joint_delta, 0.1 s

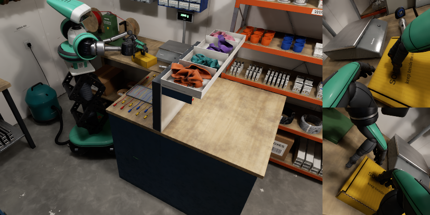R joints 86 23 -97 91 49 -61 66, 543 24 944, -1 -1 -100, 97 26 -1, 91, tips 15 -6 124, 21 100 125, 4 99 125, -13 101 122, -27 98 106. L joints 45 13 -21 68 46 -72 -11, 615 104 920, -12 -22 -97, -87 49 0, 96, tips 15 13 123, 21 -106 124, 4 -106 126, -13 -106 122, -28 -103 103. Torso joints 318. Base. Camera -347 -1875 1982, 41 66 -63, 86 -52 1

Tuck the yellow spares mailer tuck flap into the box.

R498499499497506500496499t500500500i500500500m500499501r500500500l499502499 L501500500498500500499500t500500501i501500501m500500500r500500500l500499499 B500500500
